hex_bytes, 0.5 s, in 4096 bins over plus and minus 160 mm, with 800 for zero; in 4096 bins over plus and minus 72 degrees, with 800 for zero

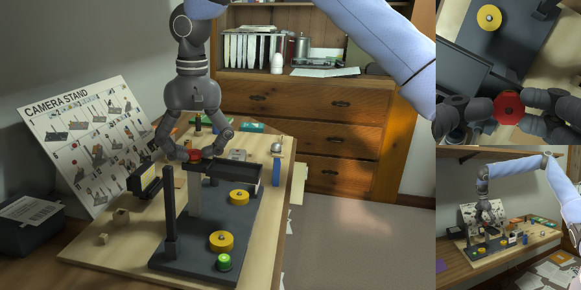R -49 286 613, -1 100 2, -99 0 -14, 25, tips 0 -26 158, 15 21 160, -15 22 160. Base. Camera 461, 0 39 92, 100 0 0

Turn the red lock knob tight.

7F77FE8017DD802381C078007C6802800860803800859803800800800
